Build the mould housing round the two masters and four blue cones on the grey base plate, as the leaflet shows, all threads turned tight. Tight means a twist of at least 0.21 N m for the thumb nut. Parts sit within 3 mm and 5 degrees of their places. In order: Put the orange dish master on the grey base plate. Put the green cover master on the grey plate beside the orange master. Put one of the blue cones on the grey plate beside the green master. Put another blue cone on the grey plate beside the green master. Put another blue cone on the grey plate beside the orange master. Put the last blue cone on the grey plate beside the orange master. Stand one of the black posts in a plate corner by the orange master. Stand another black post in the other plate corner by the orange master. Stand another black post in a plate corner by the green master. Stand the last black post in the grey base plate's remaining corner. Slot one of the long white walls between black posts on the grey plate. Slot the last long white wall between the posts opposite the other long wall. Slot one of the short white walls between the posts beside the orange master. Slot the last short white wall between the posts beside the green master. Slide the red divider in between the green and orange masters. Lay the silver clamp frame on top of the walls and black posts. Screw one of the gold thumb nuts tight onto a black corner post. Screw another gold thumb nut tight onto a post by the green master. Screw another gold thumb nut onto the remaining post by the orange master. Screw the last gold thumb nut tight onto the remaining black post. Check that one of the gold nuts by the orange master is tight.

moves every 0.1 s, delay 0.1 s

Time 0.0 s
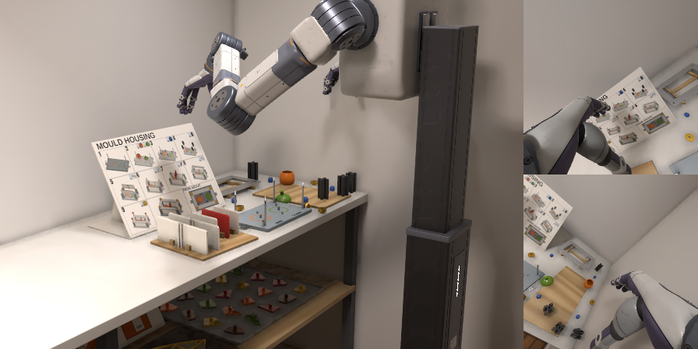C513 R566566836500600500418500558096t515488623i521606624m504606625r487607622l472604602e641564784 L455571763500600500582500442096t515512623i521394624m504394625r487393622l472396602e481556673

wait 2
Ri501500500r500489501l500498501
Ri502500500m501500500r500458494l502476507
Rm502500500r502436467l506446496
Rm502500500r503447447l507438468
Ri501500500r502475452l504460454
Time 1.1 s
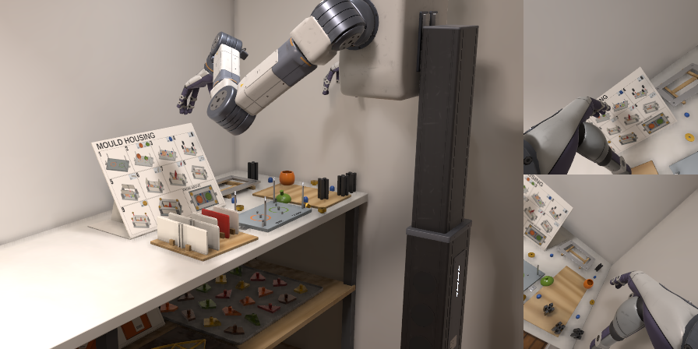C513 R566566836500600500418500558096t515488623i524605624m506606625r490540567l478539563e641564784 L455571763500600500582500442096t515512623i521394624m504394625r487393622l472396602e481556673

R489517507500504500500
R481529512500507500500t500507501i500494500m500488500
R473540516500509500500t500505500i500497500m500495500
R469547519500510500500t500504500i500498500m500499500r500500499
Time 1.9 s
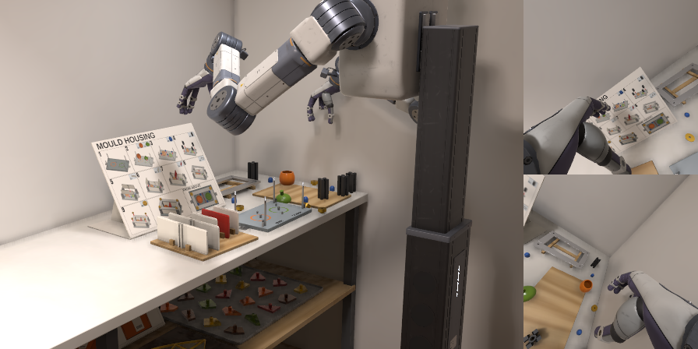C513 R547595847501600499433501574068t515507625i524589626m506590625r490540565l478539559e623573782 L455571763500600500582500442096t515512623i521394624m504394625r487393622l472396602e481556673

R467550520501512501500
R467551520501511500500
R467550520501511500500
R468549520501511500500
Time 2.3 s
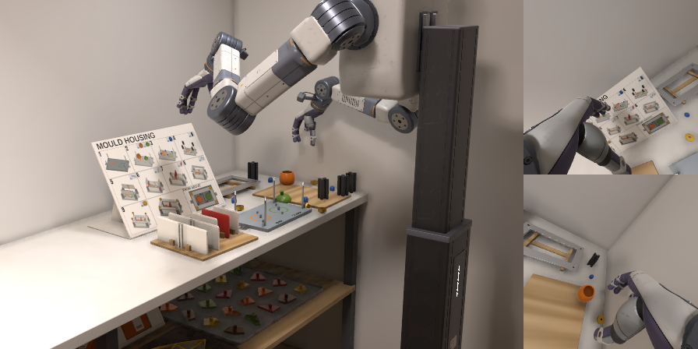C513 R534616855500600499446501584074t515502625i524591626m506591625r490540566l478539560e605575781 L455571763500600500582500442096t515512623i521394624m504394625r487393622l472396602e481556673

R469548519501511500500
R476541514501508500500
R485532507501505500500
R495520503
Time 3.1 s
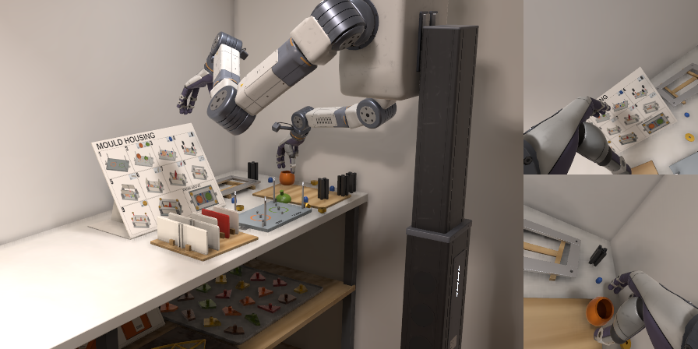C513 R522638863500600499458500591074t515502624i524591626m506591625r490540566l478539560e588572782 L455571763500600500582500442096t515512623i521394624m504394625r487393622l472396602e481556673

R500507500
R501517501
R501522501
R501522501t500501500m500499500
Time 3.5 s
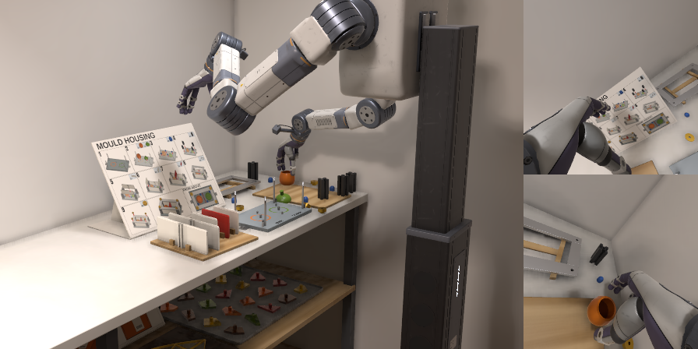C513 R522642863500600499458501591074t515502624i524591626m506591625r490540566l478539560e586571782 L455571763500600500582500442096t515512623i521394624m504394625r487393622l472396602e481556673

R500516500t500505500i500496500m500495500
R500508500
Ri500496500m500495500
Rt500504500i500496500m500495500
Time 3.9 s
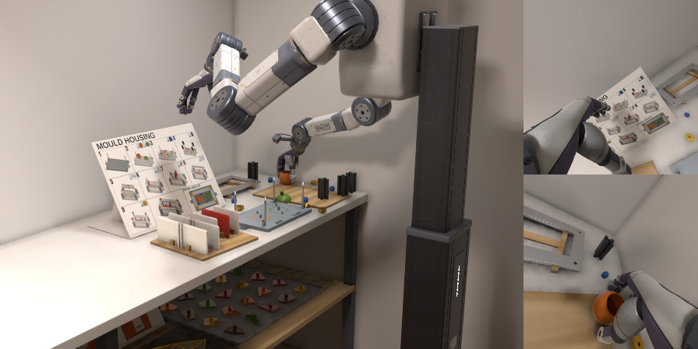C513 R522648863500600499458500591066t515506624i524588626m506587625r490540566l478539560e584570783 L455571764500600500582500442096t515512623i521394624m504394625r487393622l472396602e481556673

Rt500504500i500496500m500495500
Rt500504500i500496500m500495500
Rt500504500i500495500m500495500
Rt500504500m500495500
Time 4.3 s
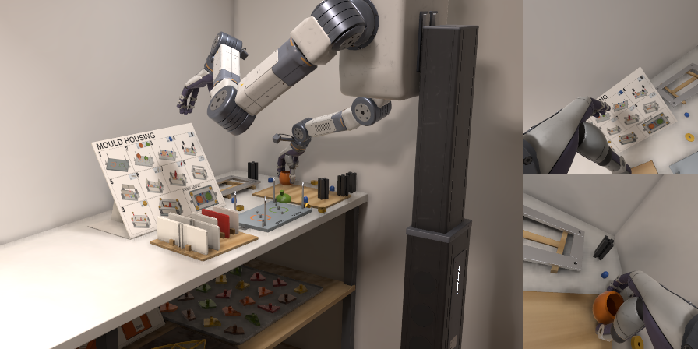C513 R522648863500600500458500591057t515510624i523583626m506581625r490540566l478539560e584570783 L455571763500600500582500442096t515512623i521394624m504394625r487393622l472396602e481556673

Rt500499500i500495500m500495500
Ri500495500m501500500
Ri500495500
Rt500501500i500500499m500499500
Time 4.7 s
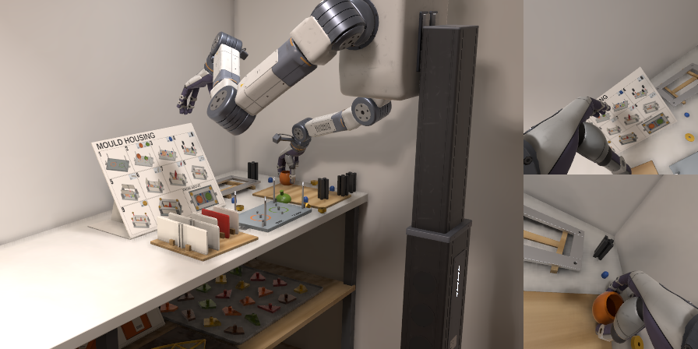C513 R522648863500600500458500591055t515509624i524578626m507579626r490540566l478539560e584570783 L455571763500600500582500442096t515512623i521394624m504394625r487393622l472396602e481556673

Rt500510500i500497500m500495499r500500499l501500499
Rt501518498i499494499m499491498r500500497l501500497
Rt501522497i499490499m500490497
Rm500490497r500500497
Rt501521497i499488498m500488497r500500497l501501497
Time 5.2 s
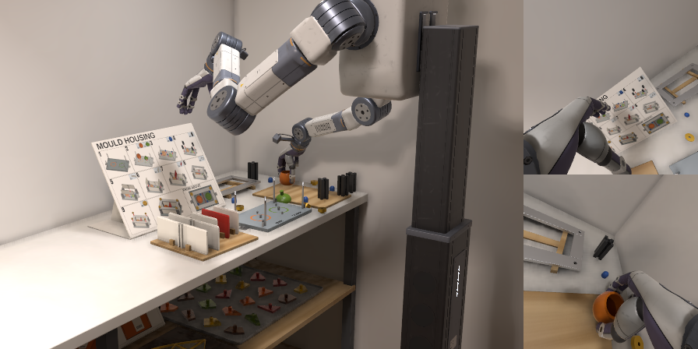C513 R522648863500600500458500591051t515512624i524578625m506578625r490540563l479539557e584570783 L455571763500600500582500442096t515512623i521394624m504394625r487393622l472396602e481556673

hold
Rr500500497
Rr500501497l500500498
R500492500
R500478500r500501497l500500498
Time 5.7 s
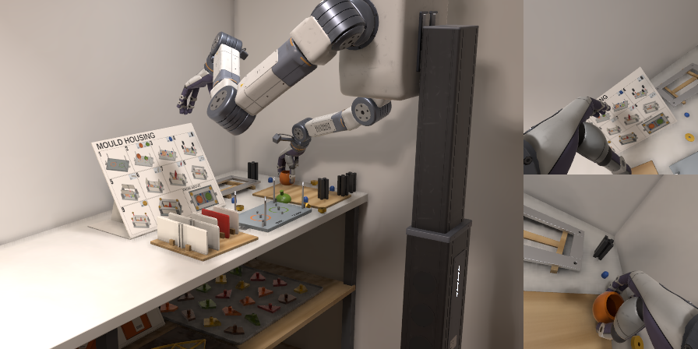C513 R522648863500600499458500591050t515512624i524577625m506577625r490540559l479540554e585571783 L455571763500600500582500442096t515512623i521394624m504394625r487393622l472396602e481556673

R500464500
R500454498
R499451493r500501499l500501499
R497452486
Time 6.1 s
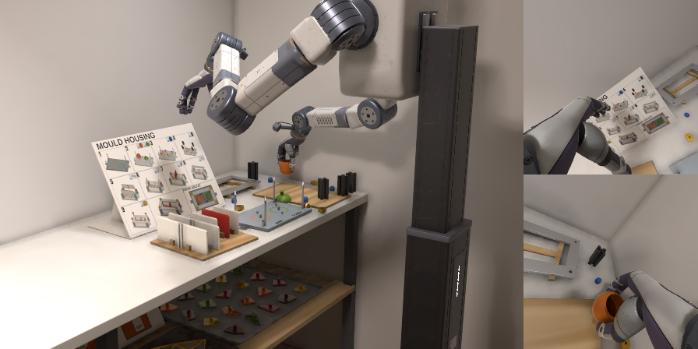C513 R522632862500600500458500591050t515512624i524577625m506577625r490541557l479540552e591573781 L455571764500600500582500442096t515512623i521394624m504394625r487393622l472396602e481556673

R493460473500499500500
R490469460500497500500r499501499l500501499
R487481450500496500500
R486491445499495500500
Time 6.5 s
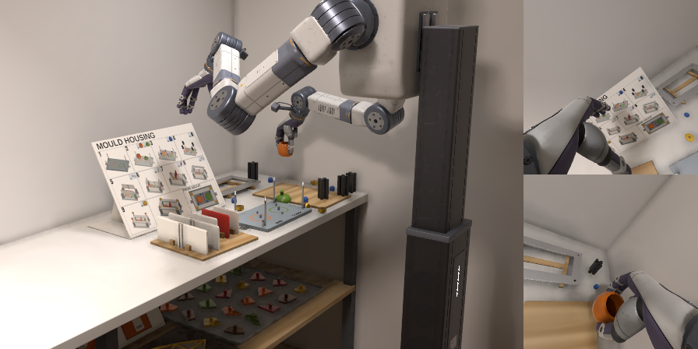C513 R519616850499600501456499590050t515512624i524577625m506577625r490542556l478541551e595578774 L455571764500600500582500442096t515512623i521394624m504394625r487393622l472396602e481556673

R485498442499495499500
R486499444500496499500e508509479
R486501443500496500500e510507484
R486501444499496500500e511505490
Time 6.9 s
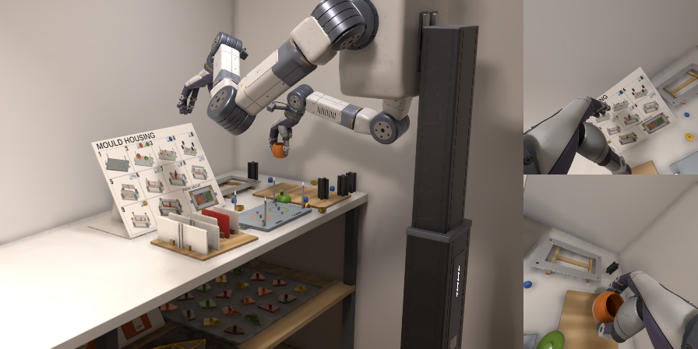C513 R514615826500600501451499587050t515512624i524577625m506577625r490542556l478542551e598582764 L455571763500600500582500442096t515512623i521394624m504394625r487393622l472396602e481556673

R486501443499495500500e507504490
R486500444500495500500e506502493
R486500443499496500500e503501496
R486500443499496500500e500500500
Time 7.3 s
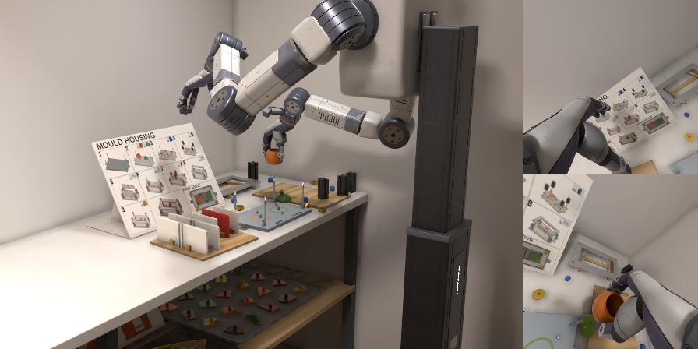C513 R508615803500600501445499583050t515512624i524577625m506577625r490542556l478542551e601583761 L455571763500600500582500442096t515512623i521394624m504394625r487393622l472396602e481556673

R486500444499496500500e496501496
R486500444500496500500e493501497
R486504445500495500500e491499501
R487512448499495500500e490499502
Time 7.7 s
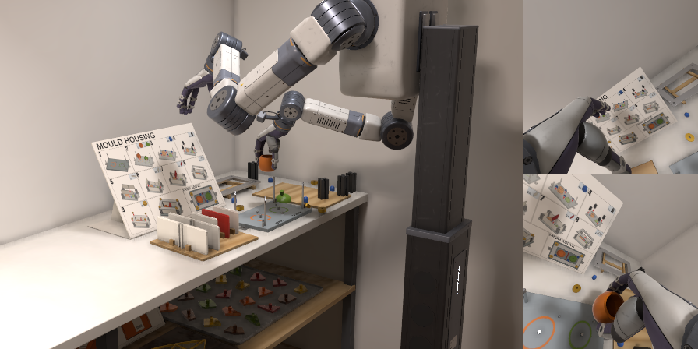C513 R502615779500600501440499580050t515512624i524577625m506577625r490542556l478542551e599584760 L455571763500600500582500442096t515512623i521394624m504394625r487393622l472396602e481556673

R489522456499496500500e490498503
R492531467e493500497
R494538479500499500500e497502491
R497543487e499503489
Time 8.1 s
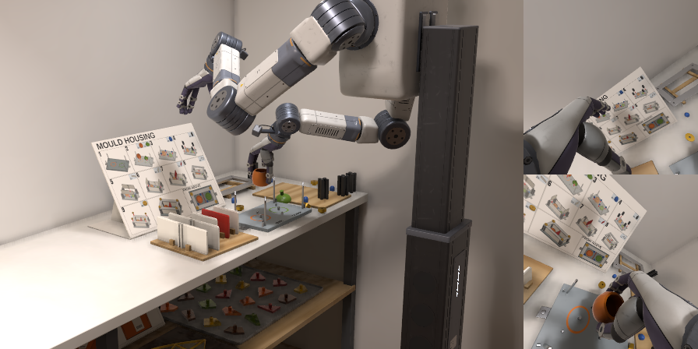C513 R498626762500600501437499578050t515512624i524577625m506577625r490542556l478542551e596584759 L455571763500600500582500442096t515512623i521394624m504394625r487393622l472396602e481556673

R499539494
R500533498
R501522501
hold
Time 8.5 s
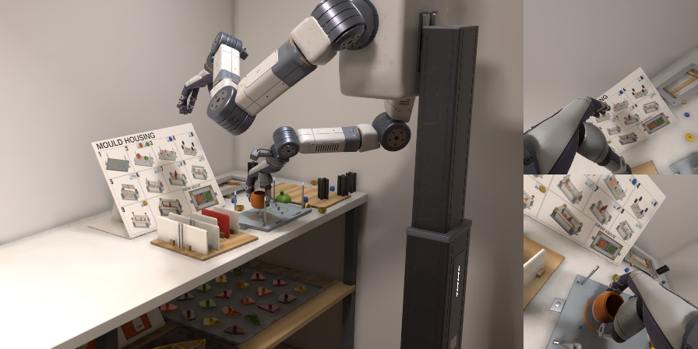C513 R497641760500600500437500577050t515512624i524577625m506577625r490542556l478542551e595584756 L455571763500600500582500442096t515512623i521394624m504394625r487393622l472396602e481556673

R500501500
hold
hold
R500500500499499500500
R501501501497499500500
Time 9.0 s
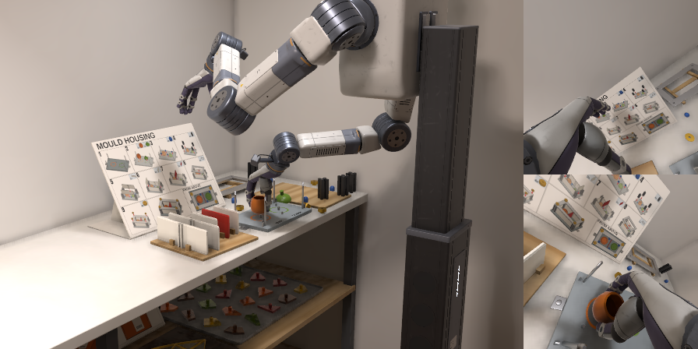C513 R497642760500600500436500577050t515512624i524577625m506577625r490542556l478542551e596584756 L455571763500600500582500442096t515512623i521394624m504394625r487393622l472396602e481556673

R501502502497500500500
R501504501
R501505500
R500506500
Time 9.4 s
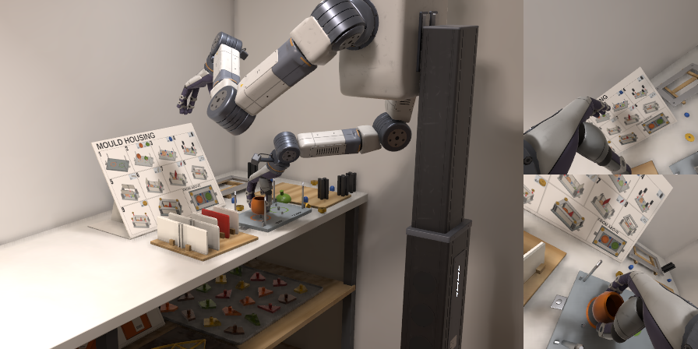C513 R498644760500600497436502577050t515512624i524577625m506577625r490542556l478542551e596584757 L455571764500600500582500442096t515512623i521394624m504394625r487393622l472396602e481556673

R500506500
R500505500
R500505500
R500505500
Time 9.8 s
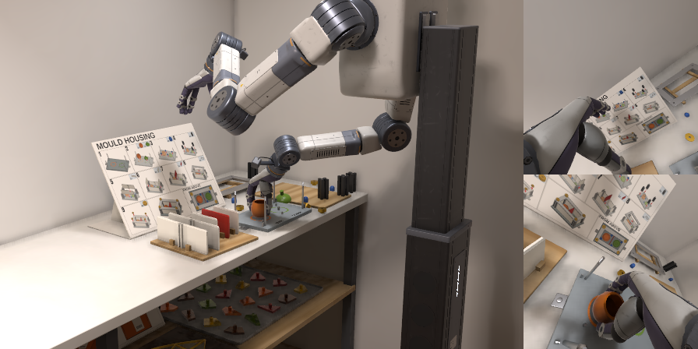C513 R498646760500600497436502577050t515512624i524577625m506577625r490542556l478542551e596585756 L455571763500600500582500442096t515512623i521394624m504394625r487393622l472396602e481556673

R499504500
hold
hold
hold
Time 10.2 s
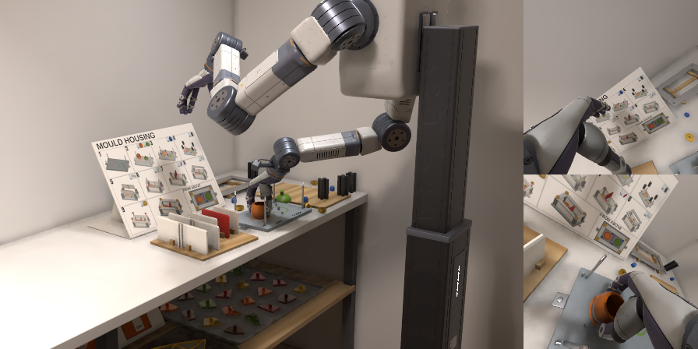C513 R498647761500600497436502577050t515511624i524576625m506577625r490542556l478542551e595584756 L455571763500600500582500442096t515512623i521394624m504394625r487393622l472396602e481556673

R500501500t501516498i499493499m500493499
Rt500505500i500498500m500498500
R500500500t500499500i500501500m500501500
Rt500497500i500503500m500503500
Rt500495500i500507500m500506500
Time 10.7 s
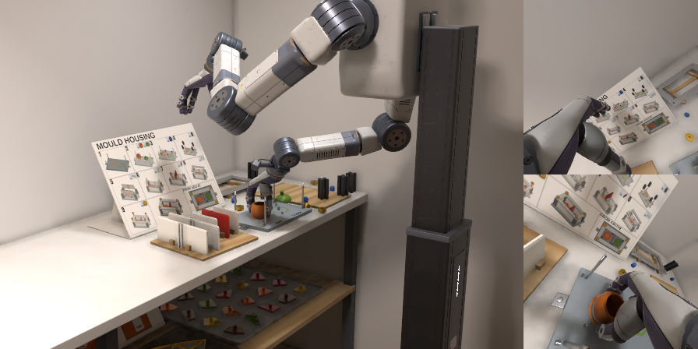C513 R498647761500600497436502577055t514509624i524578625m506579625r490542556l478542551e595585756 L455571763500600500582500442096t515512623i521394624m504394625r487393622l472396602e481556673

Rt501493500i500511500m500511500r500498503l500499501
Rt500496500i500508500m500508500r500498506l501498505
Rt500499500r500499505l500498504
Rt500502500r500500503l501499506
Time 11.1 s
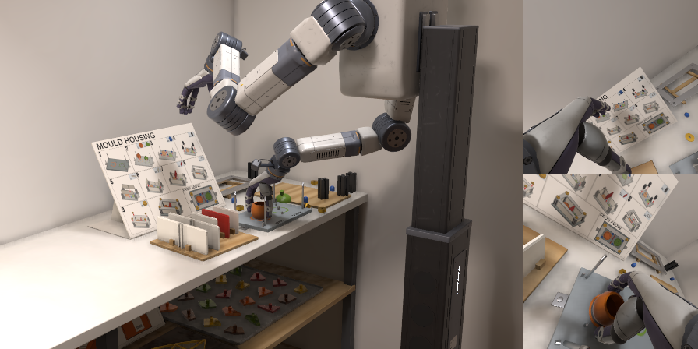C513 R498647761500600497436502577069t515504624i524588625m506588625r490540561l478540554e596585756 L455571763500600500582500442096t515512623i521394624m504394625r487393622l472396602e481556673

Rr500500502
R500499500r500500502l501499504
Rr500500502l500500502
Rr500500502
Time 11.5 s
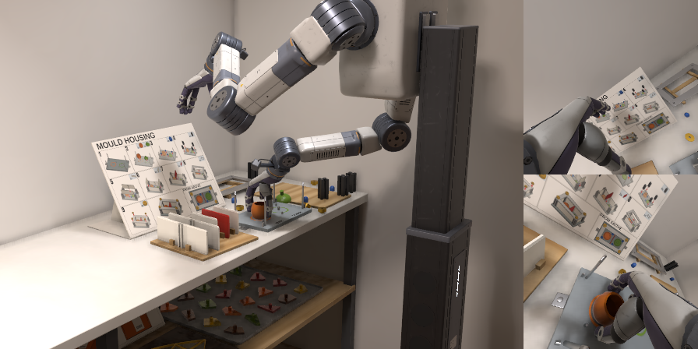C513 R498647761500600497436502577067t515506624i524588625m506588625r490541564l478539559e596585756 L455571763500600500582500442096t515512623i521394624m504394625r487393622l472396602e481556673

Rr500500502l500500501
Rr500500502
R500498500
R500489500
R500480500
R500476500
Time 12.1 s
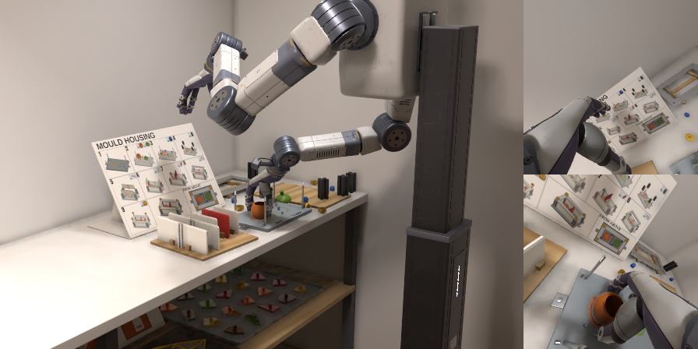C513 R498644761500600497436502577067t515506624i524588625m506588625r490541565l478539560e596584756 L455571763500600500582500442096t515512623i521394624m504394625r487393622l472396602e481556673

R500479500
R500487500
Re499499504
hold
